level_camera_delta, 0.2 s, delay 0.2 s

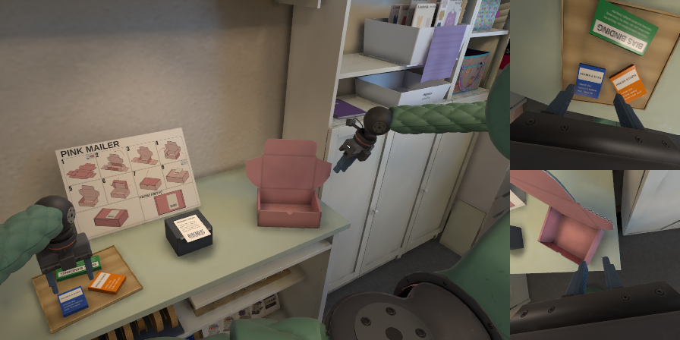R 316 574 1067, -37 91 18, 76 18 62, 28. L -432 705 656, 0 100 1, 81 -1 58, 72. Base. Camera 782, 2 49 87, 100 -4 0

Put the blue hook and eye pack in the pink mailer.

R502497500499497501500 L491502492499499500500 B500500500
